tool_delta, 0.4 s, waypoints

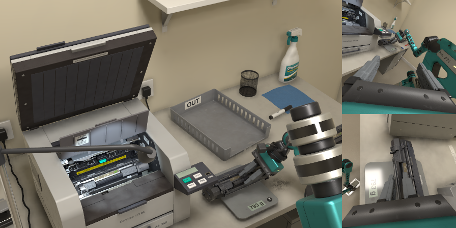R 254 1054 1098, -66 75 -6, -46 -34 82, 21. L -12 848 566, 52 21 83, 84 -31 -45, 94. Camera 1146, 0 58 81, 100 0 0

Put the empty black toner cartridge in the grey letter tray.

R500499501500500500479 L500500500
